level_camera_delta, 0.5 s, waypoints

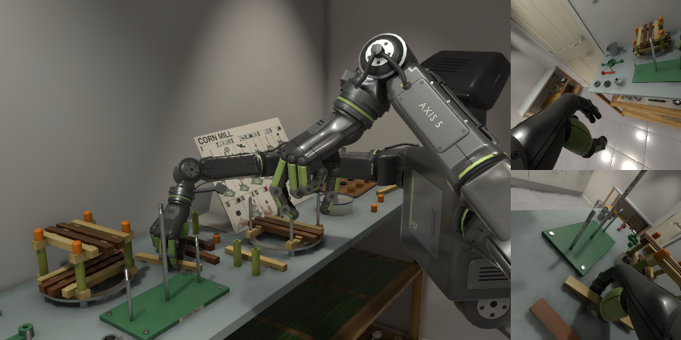R -202 528 1122, 1 100 1, -39 1 -92, 14, tips 15 33 124, 24 62 126, 7 62 125, -10 40 61, -21 39 56. L 71 237 675, 1 100 -1, 99 -1 15, 33, tips 15 -23 125, 24 -71 125, 6 -71 125, -10 -40 66, -22 -39 59. Base. Camera 545, -1 26 97, 100 2 0

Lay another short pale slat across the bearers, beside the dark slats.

R522420507507506497487t501510497i499494499m500495498r500501496l500500497 L500500500500500500501t500501500i500500500m500499500r500500500l500500500 B500500500
